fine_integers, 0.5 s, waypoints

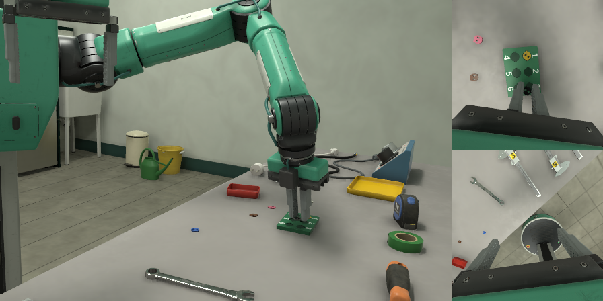R 526 107 297, 0 0 -100, 0 -100 0, 110. L 517 559 38, -9 24 -97, 93 37 0, 15. Camera 1143 0 326, -84 50 -20, 50 86 6
52575,10702,29700,31398,5,-35,11000,51740,55851,3798,-16408,-24114,-2219,1549

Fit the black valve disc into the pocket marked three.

52571,10697,29696,31408,4,-20,11000,52272,56528,2928,-17525,-23378,-2386,1329
